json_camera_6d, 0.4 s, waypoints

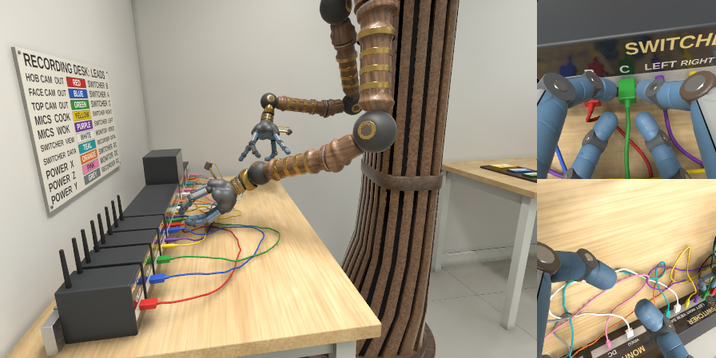R -27 -89 1438, -10 97 -22, -66 -23 -72, 33, tips 0 -27 163, 144 0 159, 0 26 163, -146 0 158. L -273 120 1077, -87 50 -4, -43 -69 58, 34, tips 0 27 179, 27 0 179, 0 -27 179, -27 0 179. Base. Camera 436, -3 -97 -25
{"right": {"position": [-0.027, -0.089, 1.438], "rotation": [0.745, -0.068, -0.664, -0.659, -0.232, -0.716], "gripper": 0.033, "thumb": [0.000, -0.027, 0.163], "index": [0.144, 0.000, 0.159], "middle": [0.000, 0.026, 0.163], "ring": [-0.146, 0.000, 0.158]}, "left": {"position": [-0.273, 0.120, 1.077], "rotation": [-0.260, -0.523, -0.812, -0.425, -0.693, 0.582], "gripper": 0.034, "thumb": [0.000, 0.027, 0.179], "index": [0.027, 0.000, 0.179], "middle": [0.000, -0.027, 0.179], "ring": [-0.027, 0.000, 0.179]}, "base": [0.000, 0.000, 0.000]}

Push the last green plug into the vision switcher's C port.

{"right": {"position": [-0.027, -0.089, 1.439], "rotation": [0.745, -0.068, -0.664, -0.659, -0.232, -0.716], "gripper": 0.033, "thumb": [0.000, -0.027, 0.163], "index": [0.147, 0.000, 0.157], "middle": [0.000, 0.026, 0.163], "ring": [-0.146, 0.000, 0.158]}, "left": {"position": [-0.240, 0.092, 1.076], "rotation": [-0.318, -0.493, -0.810, -0.468, -0.662, 0.586], "gripper": 0.041, "thumb": [0.000, 0.030, 0.179], "index": [0.030, 0.000, 0.179], "middle": [0.000, -0.030, 0.179], "ring": [-0.030, 0.000, 0.179]}, "base": [0.000, 0.000, 0.000]}
